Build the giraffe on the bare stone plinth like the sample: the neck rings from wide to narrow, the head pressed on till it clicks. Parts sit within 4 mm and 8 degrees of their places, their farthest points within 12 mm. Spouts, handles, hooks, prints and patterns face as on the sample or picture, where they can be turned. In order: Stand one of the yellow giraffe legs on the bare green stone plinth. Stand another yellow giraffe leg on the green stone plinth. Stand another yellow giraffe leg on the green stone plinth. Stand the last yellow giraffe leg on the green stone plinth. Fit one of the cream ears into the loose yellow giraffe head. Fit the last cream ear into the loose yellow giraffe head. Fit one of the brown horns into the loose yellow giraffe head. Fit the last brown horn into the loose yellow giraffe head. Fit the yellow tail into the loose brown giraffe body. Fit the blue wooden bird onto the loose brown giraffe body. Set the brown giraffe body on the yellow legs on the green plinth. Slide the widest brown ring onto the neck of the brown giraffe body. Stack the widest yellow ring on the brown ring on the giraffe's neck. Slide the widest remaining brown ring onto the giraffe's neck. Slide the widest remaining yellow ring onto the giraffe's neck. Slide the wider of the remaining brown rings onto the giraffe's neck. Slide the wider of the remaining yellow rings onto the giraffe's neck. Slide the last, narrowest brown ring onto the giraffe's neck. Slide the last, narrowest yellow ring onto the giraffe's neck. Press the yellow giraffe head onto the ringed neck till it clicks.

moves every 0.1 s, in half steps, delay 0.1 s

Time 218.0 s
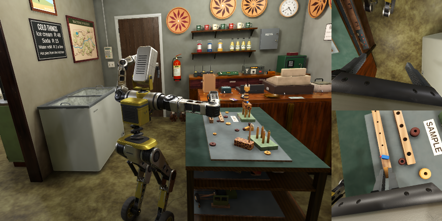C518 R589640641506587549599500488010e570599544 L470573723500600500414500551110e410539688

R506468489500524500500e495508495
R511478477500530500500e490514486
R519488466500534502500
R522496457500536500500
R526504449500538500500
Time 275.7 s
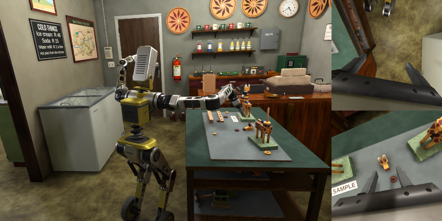C518 R636631602549587489479500402051e573595549 L470573723500600500414500551110e410539689

R490530600502494500503
R490530600500494498500
R488530599500494498500
R488530599500494500500
R487530601500494500500
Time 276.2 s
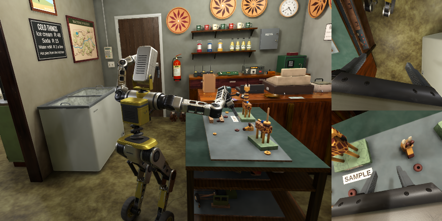C518 R633639630549587492484500401054e579612572 L470573723500600500414500551110e410539689

R487530601500492500500
R488530599500492500500
R488530599500494498500
R488530595500496498500
R490526583500496500500e490494569
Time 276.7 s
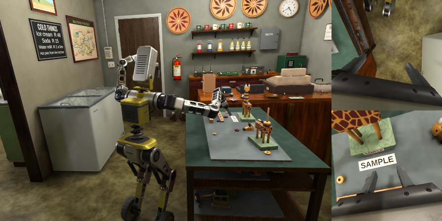C518 R629648657550587495490500401054e578618597 L470573723500600500414500551110e410539689

R493518562500496500503
R497510538
R497506522502498500500
R499502510
hold
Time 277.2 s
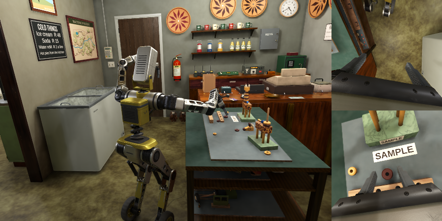C518 R628651670550587496492500400057e576617605 L470573723500600500414500551110e410539689

hold
hold
R500502500
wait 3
R500506500
R498514500
R498524500
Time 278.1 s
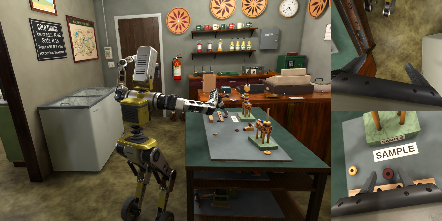C518 R628652670550587496492500400057e576617605 L470573723500600500414500551110e410539689

R498528500
R500526500
R500518500
hold
hold
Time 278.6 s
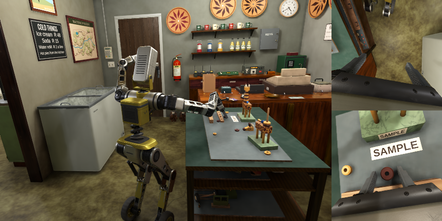C518 R628658670550587496492500400057e576619605 L470573723500600500414500551110e410539689

R500500500500500500472
hold
hold
hold
R500498500
R500488500
